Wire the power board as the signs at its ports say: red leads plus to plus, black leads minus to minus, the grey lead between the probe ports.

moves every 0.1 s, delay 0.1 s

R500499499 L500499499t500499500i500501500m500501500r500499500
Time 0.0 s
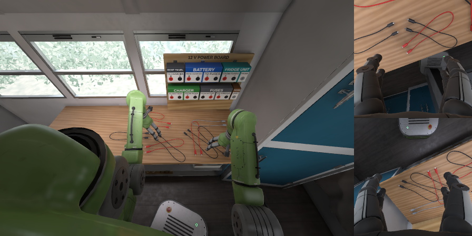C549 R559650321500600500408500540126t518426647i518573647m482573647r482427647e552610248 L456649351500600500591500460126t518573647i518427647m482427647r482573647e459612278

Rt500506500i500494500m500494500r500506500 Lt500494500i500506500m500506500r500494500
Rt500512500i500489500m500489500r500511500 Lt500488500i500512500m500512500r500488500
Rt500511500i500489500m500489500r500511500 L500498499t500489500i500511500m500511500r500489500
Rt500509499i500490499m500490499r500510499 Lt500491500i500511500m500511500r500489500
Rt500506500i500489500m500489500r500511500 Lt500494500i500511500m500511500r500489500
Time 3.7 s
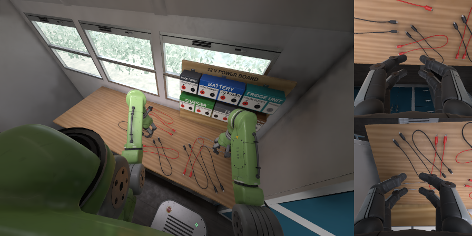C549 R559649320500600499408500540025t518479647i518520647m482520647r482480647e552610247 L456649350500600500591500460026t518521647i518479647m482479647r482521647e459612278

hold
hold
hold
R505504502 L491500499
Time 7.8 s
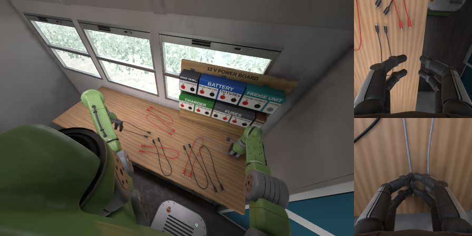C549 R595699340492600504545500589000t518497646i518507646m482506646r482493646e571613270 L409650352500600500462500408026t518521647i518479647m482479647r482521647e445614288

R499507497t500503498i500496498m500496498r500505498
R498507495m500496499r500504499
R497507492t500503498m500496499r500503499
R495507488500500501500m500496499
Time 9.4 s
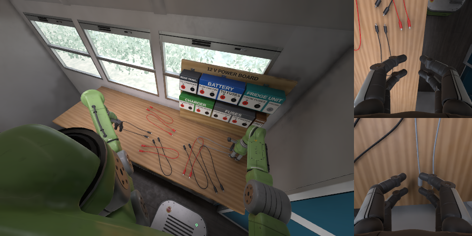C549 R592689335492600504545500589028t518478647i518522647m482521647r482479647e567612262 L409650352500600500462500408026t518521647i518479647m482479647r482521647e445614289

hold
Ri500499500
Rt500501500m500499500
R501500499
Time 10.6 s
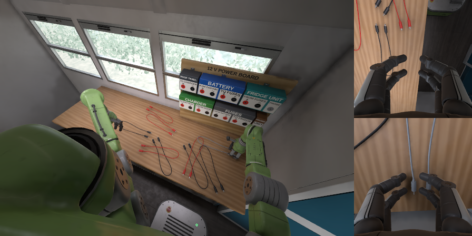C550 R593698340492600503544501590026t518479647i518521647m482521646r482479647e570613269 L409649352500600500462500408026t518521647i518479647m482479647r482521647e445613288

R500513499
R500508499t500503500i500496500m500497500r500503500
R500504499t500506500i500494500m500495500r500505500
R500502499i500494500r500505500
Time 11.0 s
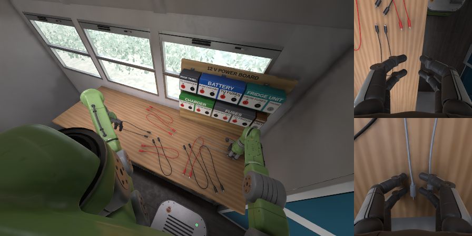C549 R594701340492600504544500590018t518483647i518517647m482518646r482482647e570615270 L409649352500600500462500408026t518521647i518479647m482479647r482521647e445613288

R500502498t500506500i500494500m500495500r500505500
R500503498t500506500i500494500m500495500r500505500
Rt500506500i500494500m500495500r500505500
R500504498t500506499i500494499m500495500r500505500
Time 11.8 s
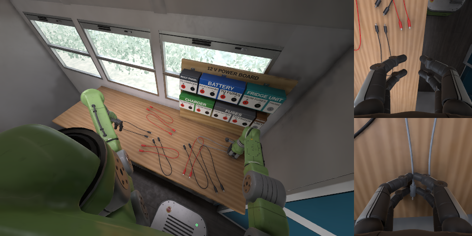C549 R594701341493600504544500590000t518494647i518507648m482513646r482486646e570615271 L409649352500600500462500408026t518521647i518479647m482479647r482521647e445613289

R500507498t500502499i500496498m500499500r500501500
R500508497500500500500t500518490i500473484m500476489r500525489
R499509497499500499500t500533476i500455463m500458471r500544471
R499509497499499499500t500541465i500447445m500449454r500552455
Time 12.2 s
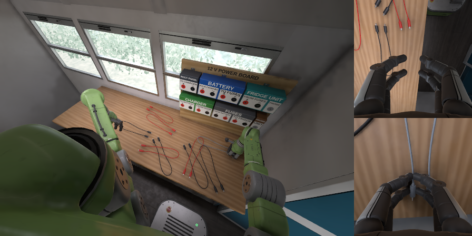C549 R594701341495600503544499590000t518496646i518505647m482510645r482488645e570615271 L409649352500600500462500408026t518521647i518479647m482479647r482521647e445613289

Rm500450455
R499508497499500500500t500539467i500449447
Rm500451456r500551456
hold
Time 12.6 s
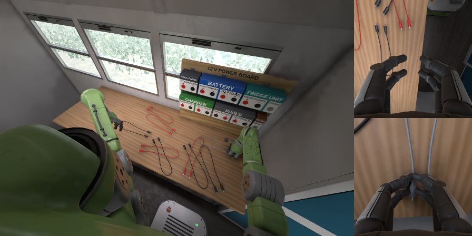C549 R594701341496600503544500590000t518496646i518505646m482510645r482488645e570615272 L409649352500600500462500408026t518521647i518479647m482479647r482521647e445613289

R500507496
R500501496500500501500
R499493494500502501500
R497485488500506500500
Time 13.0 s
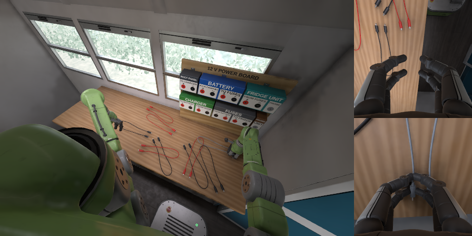C550 R594701339495600503545500589000t518496646i518505647m482510645r482488645e569615269 L409649352500600500462500408026t518521647i518479647m482479647r482521647e445613288

R494480481500511500500
R490484472500515500500
R488490467499518500500
R488497466499518500500
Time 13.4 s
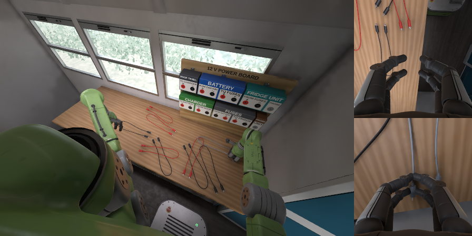C549 R590694330496600504562500579000t518496646i518505647m482510645r482488645e564617257 L409649352500600500462500408026t518521647i518479647m482479647r482521647e445613288

R489503468499517500500
R491509472499513500500
R493512478500508500500
R495512484500504500500
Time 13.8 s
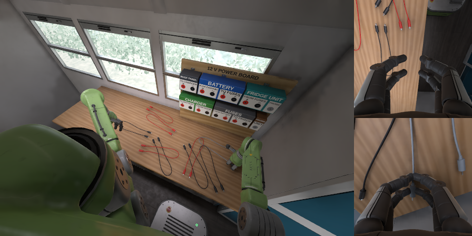C549 R586697319497600504576500565000t518496646i518505647m482510645r482488645e559623245 L409649352500600500462500408026t518521647i518479647m482479647r482521647e445613288

R497510490
R499506495
R500502498
hold
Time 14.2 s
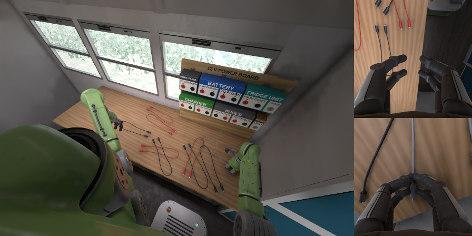C549 R585700316497600504576500564000t518496646i518505647m482510645r482488645e558628243 L409649352500600500462500408026t518521647i518479647m482479647r482521647e445613288

hold
Rt500535472i500452454m500454462r500548462
Rt500517487i500471479m500472483r500530483
Rt500492499i500503497m500499499r500502499
Rt500483501i500516500m500511502r500491502
Rt500482502i500519501m500512501r500490501
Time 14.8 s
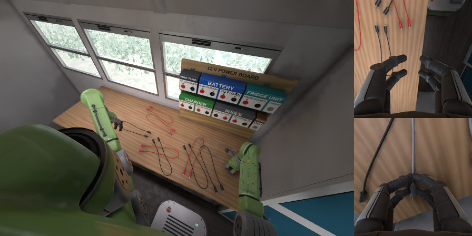C549 R585700316497600504576500564000t518492645i518506644m482512645r482487645e558627243 L409649352500600500462500408026t518521647i518479647m482479647r482521647e445613288

Rt500489501i500514502m500511501r500490501
Rt500498501i500505501m500504501r500496501
Rt500501500m500500501r500500501
Rm500498500r500502500
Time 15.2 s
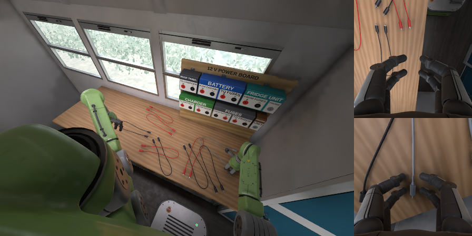C549 R585700316497600504576500564027t518479647i518522647m482522647r482478647e558627243 L409649352500600500462500408026t518521647i518479647m482479647r482521647e445613288

R500499499i500499500
R500496499
R500492499
R500487499
R500481499
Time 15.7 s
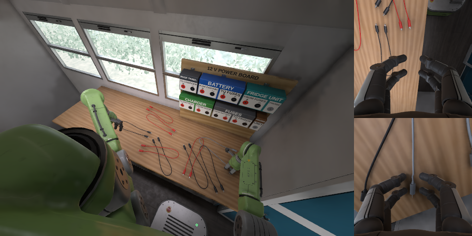C549 R585697316497600504576500564026t518479647i518521647m482521647r482479647e558627243 L409649352500600500462500408026t518521647i518479647m482479647r482521647e445613288

R500478499
R501480499
R500486499
R501492499
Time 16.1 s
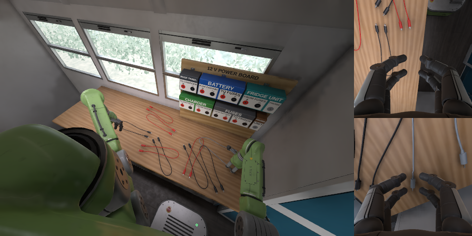C549 R585690316497600504576500564026t518479647i518521647m482521647r482479647e558624242 L409649352500600500462500408026t518521647i518479647m482479647r482521647e445613288

R500497499
hold
hold
hold
R502491503
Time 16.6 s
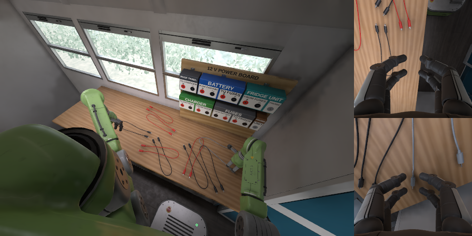C549 R585688316497600504576500564026t518479647i518521647m482521647r482479647e558624242 L409649352500600500462500408026t518521647i518479647m482479647r482521647e445613288

R505483509500499500500
R510475520500496501500
R514473529500491501500
R518476539501484501500
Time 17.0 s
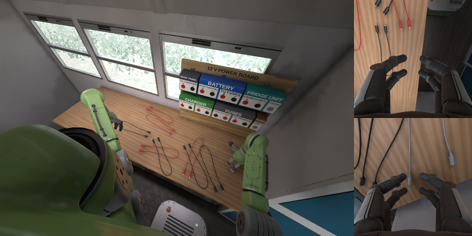C549 R588681323496600504574500568026t518479647i518521647m482521647r482479647e562620251 L409649352500600500462500408026t518521647i518479647m482479647r482521647e445613289

R520486544501479501500
R520502544502478502500
R518515539502481502500
R513523528502489501500
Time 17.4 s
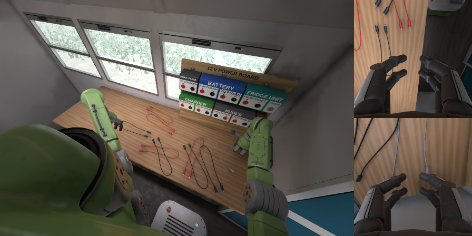C550 R596679342492600503549502587026t518479647i518521647m482521647r482479647e571613269 L409649352500600500462500408026t518521647i518479647m482479647r482521647e445613288

R509523519502495500500
R505520510
R503513506
R501508502
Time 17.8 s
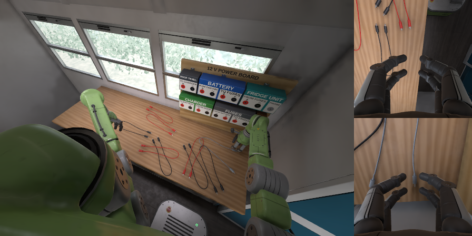C550 R599687348492600503545501589026t518479647i518521647m482521647r482479647e574612276 L409649351500600500462500408026t518521647i518479647m482479647r482521647e445613288

hold
R501501499
hold
hold
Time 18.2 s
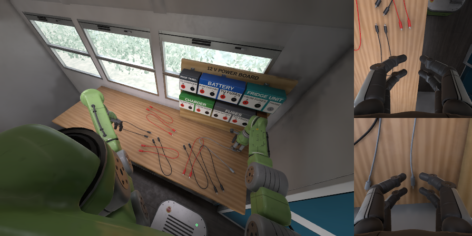C550 R599688349492600504545500589026t518479647i518521647m482521647r482479647e574612276 L409649351500600500462500408026t518521647i518479647m482479647r482521647e445613288

hold
R499506499e500496503
R498513499
R497516500
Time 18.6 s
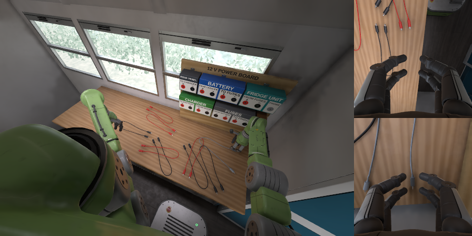C549 R599692349492600504545500589026t518479647i518521647m482521647r482479647e574612277 L409650352500600500462500408026t518521647i518479647m482479647r482521647e445613288

R497516500
R498515500
R500515498
R501512498
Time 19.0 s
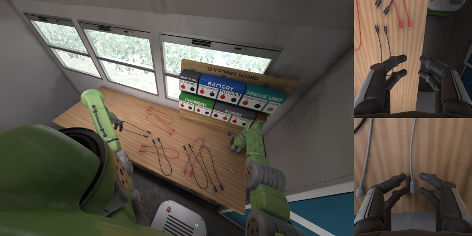C550 R598699349492600504545500589026t518479647i518521647m482521647r482479647e574614278 L409650351500600500462500408026t518521647i518479647m482479647r482521647e445613288

R501508499t500503500i500497500m500497500r500503500
R500505499t500505500i500495500m500495500r500505500
Ri500495500m500495500r500505500
R500500499t500505500i500495500m500495500r500505500
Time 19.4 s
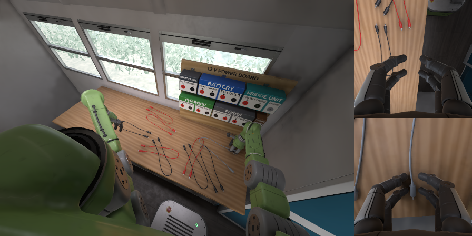C550 R598701349492600504545500589017t518484646i518516647m482517647r482483647e574614279 L409650351500600500462500408026t518521647i518479647m482479647r482521647e445613288

R500501498t500505500i500495500m500495500r500505500
Rt500505500i500495500m500495500r500505500
R500502498500499500500t500505500i500495500m500495500r500505500
Rt500505500i500494500m500499500r500501500
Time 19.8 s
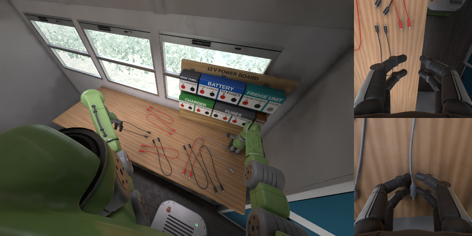C549 R598701349492600504545500589004t518490647i518511647m482513647r482486647e575615279 L409650352500600500462500408026t518521647i518479647m482479647r482521647e445613288

R500503499t500505500i500494500
R500504498t500505500i500494500
R500505498t500505500i500494500
R500506498500500500500t500506500i500493500
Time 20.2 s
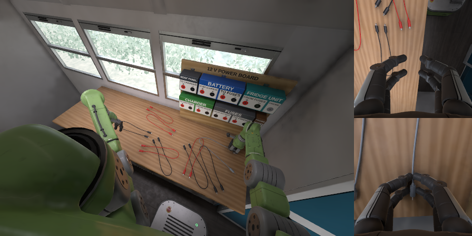C549 R598701350493600504545500589000t518493647i518507648m482513647r482485647e575614280 L409650352500600500462500408026t518521647i518479647m482479647r482521647e445613288

R500507498500500499500t500503499i500496498m500498499
R499508498499500499500t500519489i500472483m500475488r500526488
R500508498499500499500t500534476i500454462m500456469r500545470
R500508498t500541465i500446443m500448452r500554452
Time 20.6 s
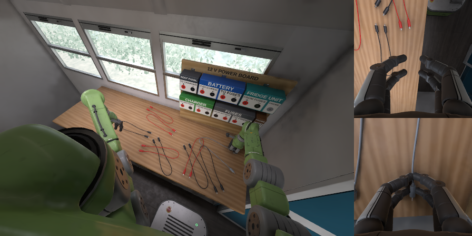C549 R599702350495600503545500589000t518496647i518505647m482509645r482487645e575614281 L409650352500600500462500408026t518521647i518479647m482479647r482521647e445614289

Ri500447444m500449453r500553453
Rm500450454
Ri500447445r500553454
R500506496
R499501493
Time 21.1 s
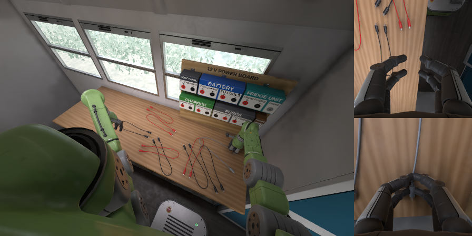C549 R599702350495600503545500589000t518497646i518505647m482509645r482487645e574614281 L409650352500600500462500408026t518521647i518479647m482479647r482521647e445613289

R497495489500499500500
R495483483500496500500
R493470479501491500500
R492463474501481499500
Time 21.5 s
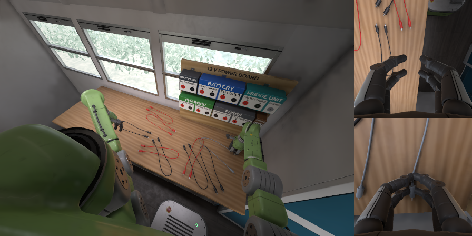C550 R596696344495600503540499592000t518497646i518505647m482509645r482487645e570617271 L409650351500600500462500408026t518521647i518479647m482479647r482521647e445613287

R492461473501471498500
R494463475501466498500
R496466478500464498500
R499468481500464498500
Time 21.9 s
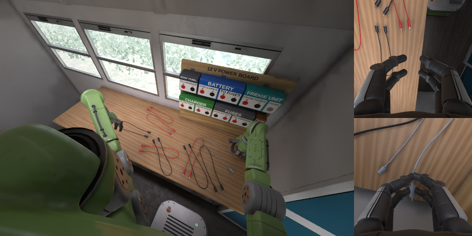C549 R594680334497600504496496600000t518497646i518505647m482509645r482487645e566616261 L409650352500600500462500408026t518521647i518479647m482479647r482521647e445613288

R501468482500464498500
R503468483500464498500
R504467483500464497500t500539467
R506466484499464497500
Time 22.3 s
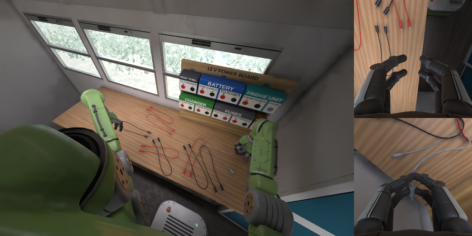C549 R595667327499600504447496585000t518497646i518505647m482509645r482487645e564610254 L409650352500600500462500408026t518521647i518479647m482479647r482521647e445613288

R509465486499465498500e502489497
R514463490499466498500e506493502
R517465496499469498500e509491508
R519471507499475498500e512486516
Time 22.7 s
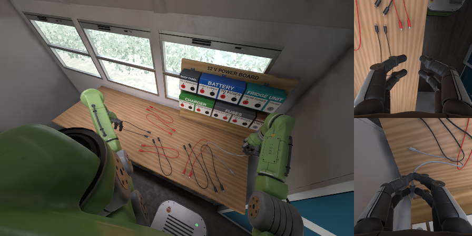C549 R600650324501600503412499547000t518497646i518505647m482509645r482487645e566606254 L409649352500600500462500408026t518521647i518479647m482479647r482521647e445613288

R519481517499483499500
R517491522500491500500
R514498522500497500500
R509501516
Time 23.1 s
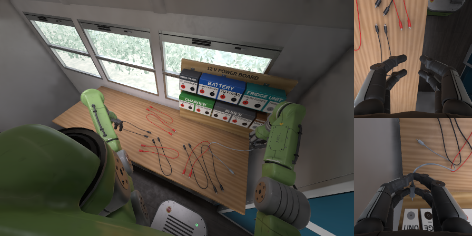C550 R606648332501600502407500536000t518497646i518505647m482509645r482487645e571601263 L409649352500600500462500408026t518521647i518479647m482479647r482521647e445613288

R504501510
R502500504
hold
R501500499
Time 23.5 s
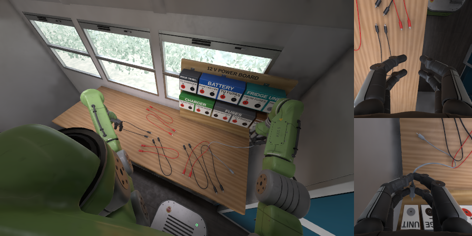C550 R608648335501600502407500537000t518497646i518505647m482509645r482487645e573600266 L409649351500600500462500408026t518521647i518479647m482479647r482521647e445613288

R500500500
hold
hold
hold
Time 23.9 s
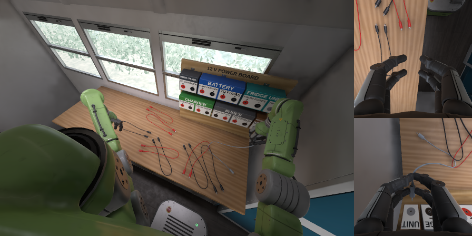C550 R608648335501600502407500537000t518497646i518505647m482509645r482487645e573600266 L409649352500600500462500408026t518521647i518479647m482479647r482521647e445613288

hold
hold
R504502505
R508505511501499500500
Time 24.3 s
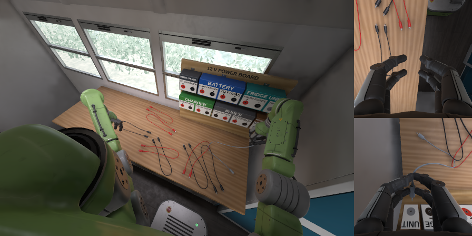C549 R608648336501600502407500537000t518497646i518505647m482509645r482487645e573600267 L409649352500600500462500408026t518521647i518479647m482479647r482521647e445613288

R510506515
R510506515501499499500
R509505515501499499500
R508505513e507493513
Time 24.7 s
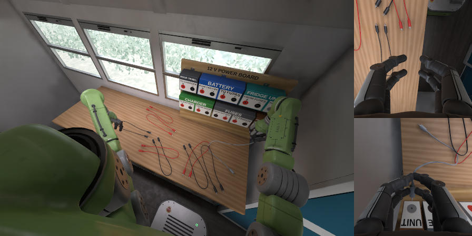C550 R612651343501600503406500535000t518497646i518505647m482509645r482487645e576600273 L409649352500600500462500408026t518521647i518479647m482479647r482521647e445613288

R506502510501499500500
R505500507
R503500506
R503499506
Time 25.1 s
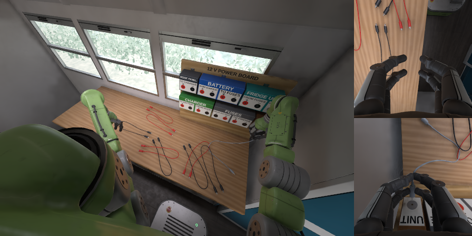C550 R614653347501600504406500534000t518497646i518505647m482509645r482487645e578598277 L409650352500600500462500408026t518521647i518479647m482479647r482521647e445613288

R503499505
R503499504
R502499504
R501499503
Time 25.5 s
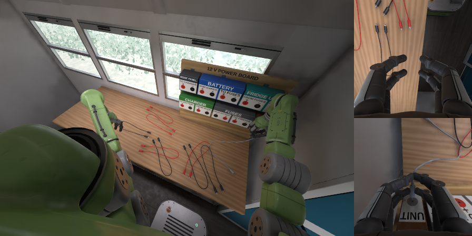C550 R615653350501600504406500534000t518497646i518505647m482509645r482487645e579597279 L409650351500600500462500408026t518521647i518479647m482479647r482521647e445613288

R501496502
R501495500
R501495500
hold
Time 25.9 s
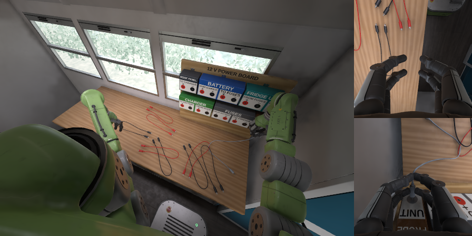C550 R616652350501600503406500534000t518497646i518505647m482509645r482487646e580595280 L409650351500600500462500408026t518521647i518479647m482479647r482521647e445613288

R502498503
R504499506
R504499508
R504498507
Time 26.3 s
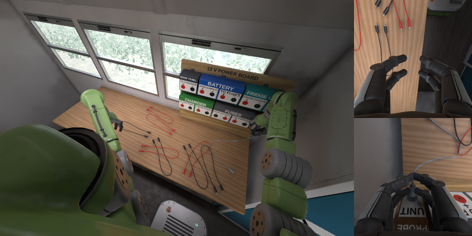C549 R616652353501600503406500535000t518497646i518505647m482509645r482487646e581594282 L409649352500600501462501408026t518521647i518479647m482479647r482521647e445613289

R505498508
R504500508502500499500
R505500508
hold
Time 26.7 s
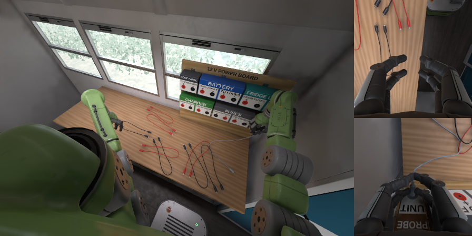C549 R618651355502600504406500535000t518497646i518506648m482509645r482488646e582594285 L410649353500600501462501408026t518521647i518479647m482479647r482521647e446614290

R503501503
R502501501500499500500
R501501499
R500501498500500500500
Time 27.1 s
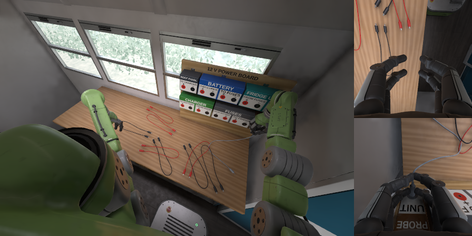C549 R617651354502600504406500534000t518497646i518506648m482509645r482488646e582594283 L409650352500600501462500408026t518521647i518479647m482479647r482521647e445613289

R500501498
hold
R500501498
hold
hold
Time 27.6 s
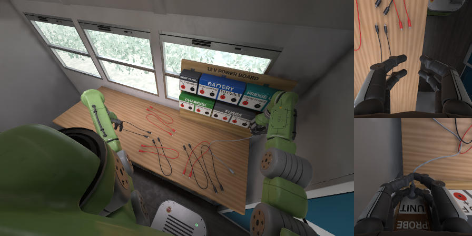C550 R617651353502600504406500535000t518497646i518506648m482509645r482488645e581595281 L409650352500600500462500408026t518521647i518479647m482479647r482521647e445613288

R500500498t500535472i500450451m500453460r500549459
Rt500516487i500470477m500472482r500531481
R500499498t500492499i500502496m500500499r500503498
R499498497t500483501i500516499m500512501r500491501
R497493492t500482502m500513501r500490501
R495488486t500489502m500512502r500490501
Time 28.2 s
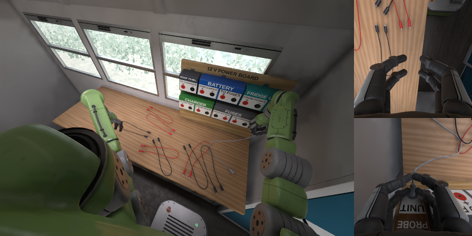C550 R616650351502600504406500535018t518482646i518516646m482518646r482482646e580595280 L409650351500600500462500408026t518521647i518479647m482479647r482521647e445613288

R490485475499498500500t500497501i500505501m500504501r500497501
R484487464499497500500
R478494457499495500500t500501500m500498500r500502500
R473500458498493500500
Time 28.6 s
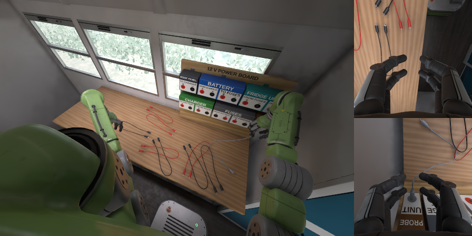C550 R610646339502600504405501531026t518479647i518521647m482522647r482478647e574598269 L409650351500600500462500408026t518521647i518479647m482479647r482521647e445613288

R464508470497491500500
R456513485497490500500
R448519500497488500500
R444522510496487500500e479507502
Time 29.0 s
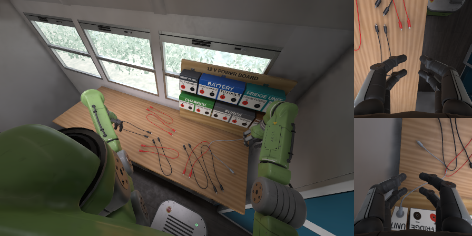C549 R593650332503600502401502517026t518479647i518521647m482521647r482479647e564603261 L409650352500600500462500408026t518521647i518479647m482479647r482521647e445613289

R442523515496486501500e480505508
R442522516497485501500e481505511
R442522515498485501500
R442522516498485501500
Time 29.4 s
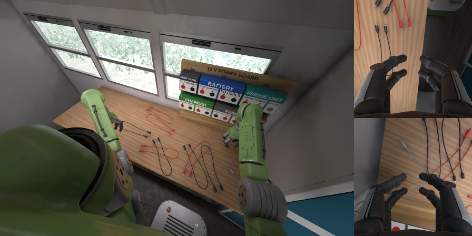C550 R572659337503600497400503498026t518479647i518521647m482521647r482479647e556606264 L409650352500600500462500408026t518521647i518479647m482479647r482521647e445613288

R442523516498486501500
R443523516498486501500
R444525516498487501500
R447528515498489501500
